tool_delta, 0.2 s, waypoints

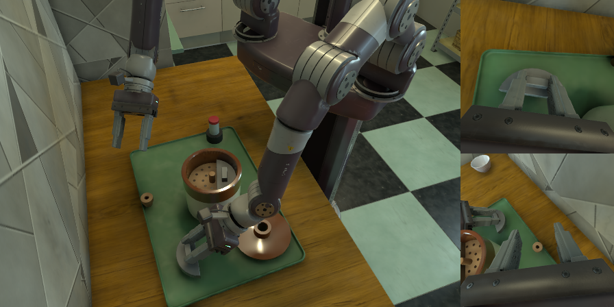R -235 578 564, -12 62 -78, -99 -1 15, 54. L -92 731 376, -72 67 -16, -21 1 98, 36. Base. Camera 779, 0 73 68, 100 0 0

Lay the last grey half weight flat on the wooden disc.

R500500499 L528499476500500500486 B500500500
